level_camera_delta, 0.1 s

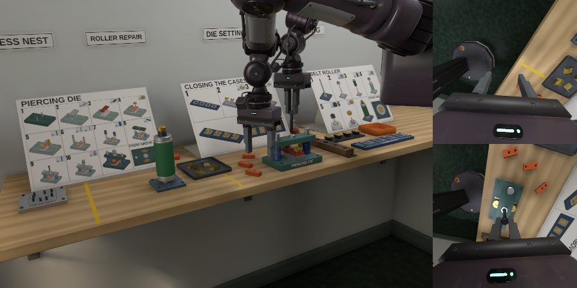R 236 217 1113, 0 100 0, -72 0 69, 15. L 102 280 891, 0 100 0, -77 0 63, 59. Base. Camera 399, -1 28 96, 100 5 0

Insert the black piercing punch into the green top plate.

R501502500500500500486 L500500500 B500500500
